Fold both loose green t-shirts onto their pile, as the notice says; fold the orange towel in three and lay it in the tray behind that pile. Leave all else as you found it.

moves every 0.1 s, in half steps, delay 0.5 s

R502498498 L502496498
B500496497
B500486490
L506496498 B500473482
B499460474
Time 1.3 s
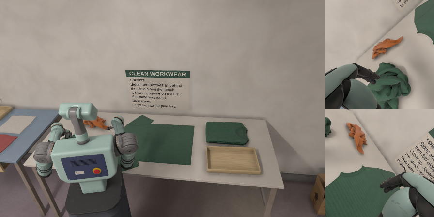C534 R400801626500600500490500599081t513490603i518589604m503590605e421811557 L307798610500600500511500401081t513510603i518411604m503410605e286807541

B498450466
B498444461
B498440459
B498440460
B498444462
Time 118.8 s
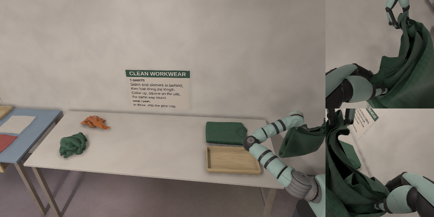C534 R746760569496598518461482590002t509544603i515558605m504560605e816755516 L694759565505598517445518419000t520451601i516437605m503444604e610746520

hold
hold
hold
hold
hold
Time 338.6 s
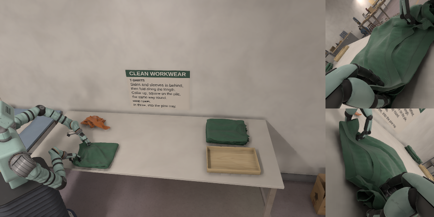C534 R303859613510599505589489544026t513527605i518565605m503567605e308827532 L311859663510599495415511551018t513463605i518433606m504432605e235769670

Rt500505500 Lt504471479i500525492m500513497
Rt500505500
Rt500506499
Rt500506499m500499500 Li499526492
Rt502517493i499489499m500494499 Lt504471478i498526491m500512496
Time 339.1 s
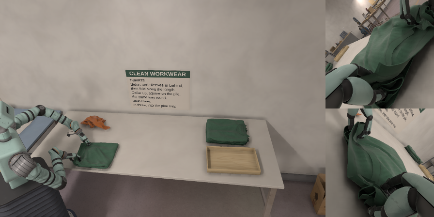C534 R303859613510599505589489544022t513532605i518565605m504568605e308827532 L312859663510599495415511551003t514452601i517438604m503437604e236769670

Rt504530483i499479495m500488497
Rt506536473i499472491m500484496
Rt505530478
hold
Ri499474491
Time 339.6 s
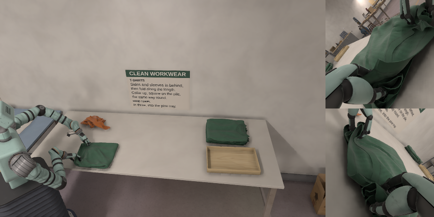C534 R303859613510599505589489544014t513539604i518564605m504567605e308827532 L312859663510599495415511551002t515452601i519437605m503437604e236769670

hold
Rm500487497
hold
R498502498 L498502500
R500492498498500500500 L500492500500500500500
R502480498498500498500t504530478 L502482500500500498500
R504472498498500496500 L504472498500500496500
R504468496500502494500 L506468496500500494500
R504468494500502494500 L506468494500500494500
R504470494498500494500e502496506 L504468496498498494500
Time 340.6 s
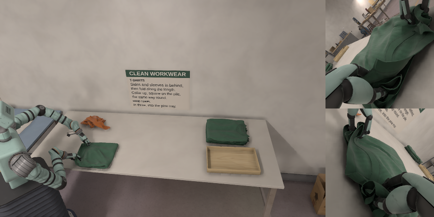C534 R304858613510599505589489544003t514547601i520561605m504563604e308827532 L312858663510599494415511551002t514452601i517437605m503438604e235769670

R506470496498500494500t504530478 L504468496
R506470498498500494500 L506472496500500496500
L504482496500500496500
R500492496m500486496
R500496496t504530478i497473490
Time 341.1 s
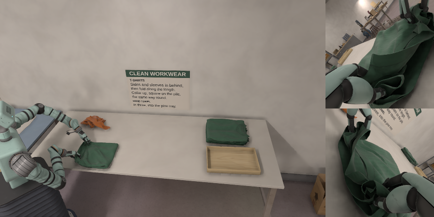C534 R305852613514599504589485543002t514547602i520561605m503563605e306828533 L313852663514599494416515552001t514451601i516437605m503438604e233765671

hold
Rt504531477
hold
hold
Rt504532477i494473490m500484495
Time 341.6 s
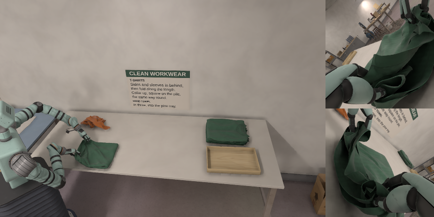C534 R306847613518598503588483544002t514547602i520561605m503563605e305827534 L314847662517598494416518551001t514451601i516437605m503438604e232763672

R502494498 L500492496
R512474495500498496500t504532476 L510472495500500496500
R525454491500498494500i494472489 L522452493498498494500
R531446490500498492500t504532476 L527444491498496494500
R531444490498496492500e518492507 L527444491500496492500
R531442490498498492500m501485494e520490509 L527444491498498492500
R532444492498498492500 L527442491498498492500
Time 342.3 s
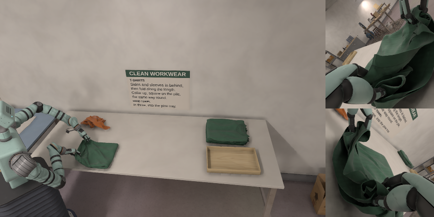C534 R307845613519598503588482544002t516547602i522561606m503563606e306827534 L315845662518598494416519551001t514451601i516437605m503438604e232762672

R532444492498498492500i500471489 L527442491498498492500
R531444490500498492500 L527444491498498492500
R531444490500498492500 L527444491500496494500
R531444490498496492500 L525442489500496494500
R533442490498494492500 L523442489498494492500
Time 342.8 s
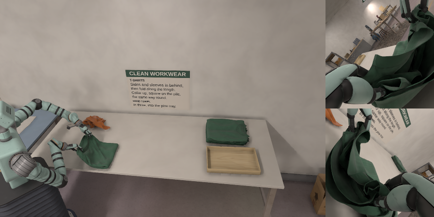C534 R316830611525597503585476547002t513548602i517562606m502562606e309825535 L323830661525596493416525548001t514451601i516437605m503438604e232754672

R533444490501492490500e536482508 L519442491499492490500
R533444490501492490500e542478506 L515444491501490490500
R533444490501492490500 L515444489500490492500
R533442488501490490500 L517442489500490492500
R533444488498490492500 L517442489500490492500
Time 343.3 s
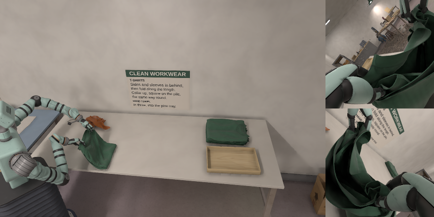C534 R326815609531595503582471550002t512548602i514562605m502562605e313823538 L330815659532595493416531545001t514451601i516437605m503438604e234746671

R533444488498490492500 L517442489500490492500
R533444490501490490500e542470500 L515444489501490490500
R533444490501492490500e546466499 L515442489501490490500
R533442490501490490500 L513442489500490492500
R525440491502482492500 L495440486500482492500
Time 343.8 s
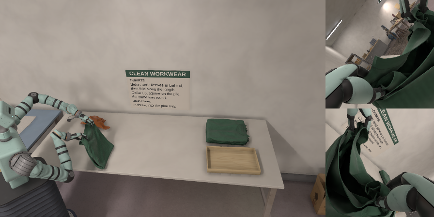C534 R335800607539592506574465557002t512548602i514562605m502562605e322817539 L335800657540592497415538537001t514451601i516437605m503438604e233738669

R518438493502476492500 L475438483502474492500t505472479
R514436493502472492500 L465436482502472492500
R512436493502470492500e555452477 L465436482502472492500
R512436495502472492500e553450475 L467436482502472492500
R514438495502472492500e543454478 L467440482502472494500
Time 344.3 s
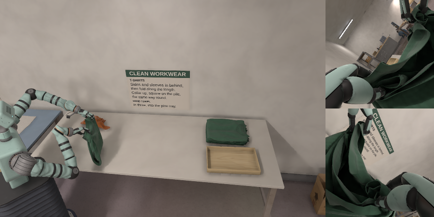C534 R344785605545589512564459565001t512548602i514562605m502562605e333809539 L338785655547588502415545527001t514451601i516437605m503438604e231727666

R512444499502474494500 L469444482502472496500
R510448503504476496500 L471446482502474496500
R508448502504476496500 L471446482502476496500e482462471
R508448502502476494500 L471448480502476496500e481476481
R506448504502476494500 L471450480504476496500e485484487
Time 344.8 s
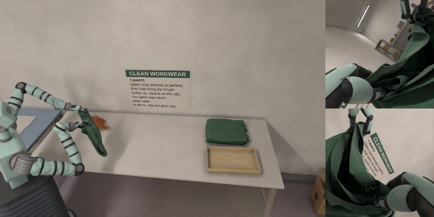C534 R348768605546585526540454579001t513548602i513562605m502561605e346797535 L329768651551584517414551505001t514451601i516437605m503438604e223709658

R506452504504478496500 L473452482504476498500e487488489
R504468500504486498500 L483470489e494494494
L494490494500496500500e502498498
Le504500500
hold
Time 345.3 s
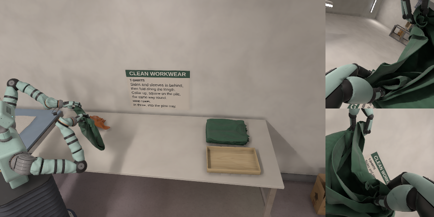C534 R351756606543583536521452585001t514548602i513563605m502560605e351789533 L322756647549582529417554487001t513451601i516437605m503438604e218700652

L498496500
hold
R494496498500500500500
R494496498
hold
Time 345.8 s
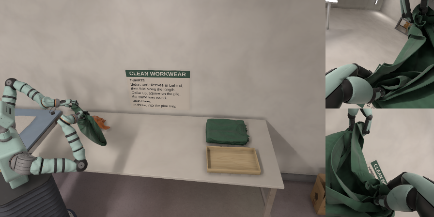C534 R352751607540582542514450586000t515548602i513563605m502560605e352786533 L319751645547581534419555481001t513451601i516437605m503438604e215699651

hold
hold
hold
hold
hold
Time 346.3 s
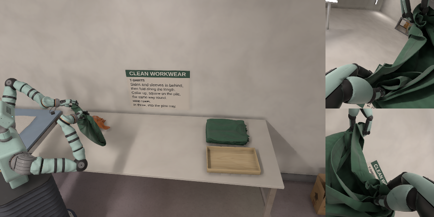C534 R351751607540582541514450586000t515548602i513563605m502560605e352786533 L319751646547581534419555481001t513451601i516437605m503438604e215699651

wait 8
B500498501
B501495503
B502490504
B502485506
B503481508
B504477510
R500496494 B505472512
B505468514
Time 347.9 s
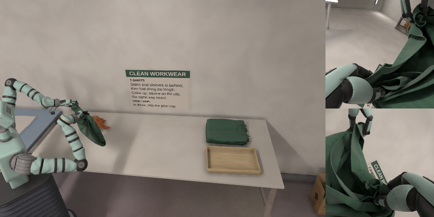C534 R351751607540582541513450586000t515548602i513563605m502560605e353786533 L319751646547581534419555480001t513451601i516437605m503438604e216699650

B506465515
B507461517
B508457518
B508453520
B509450522
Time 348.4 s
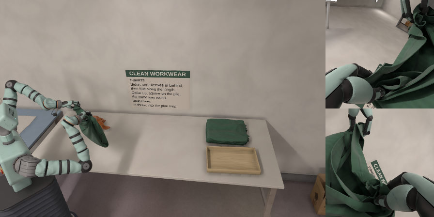C534 R358751603538582543510450586000t515548602i513563605m502560605e362786529 L325751641546581536420555478001t513451601i516437605m503438604e221699642

B510447523
B510444524
B510441525
B511439526
B512437527
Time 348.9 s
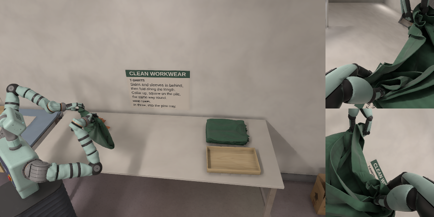C534 R372751597536582545505450587000t515549602i513563605m502559605e381786523 L336751632543581539421555472001t513451601i516437605m503438604e232699626

Rm501489496 B513434528
B513432529
B513431530
B513430531
B513429531
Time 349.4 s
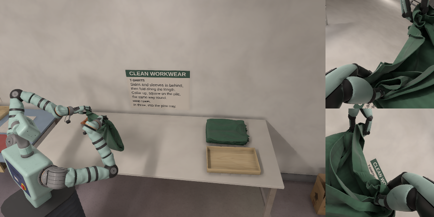C534 R391751589531582548496450587000t516549602i513563605m502559604e407786517 L352751621539581543424555465001t513451601i516438605m503438604e250699605

B513428531
B514427531
B514426531
B514427532
B514427532
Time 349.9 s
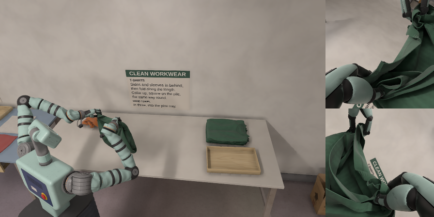C534 R418751582525582552486450585000t517549601i512562605m502557604e446786512 L376751609534581547429555456001t513451601i516438605m503438604e278699578

B514428531
B513429530
B513430530
Rt499528478 B513431530
B513432529
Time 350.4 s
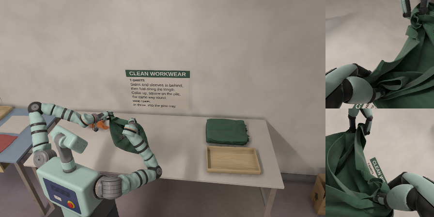C534 R443751579519582554476450583000t520551601i512561605m503555604e474786512 L397751601528581551434555448001t513451601i516438605m503438604e301699562

B512434528
B512437528
B511439527
B511441525
B510444524
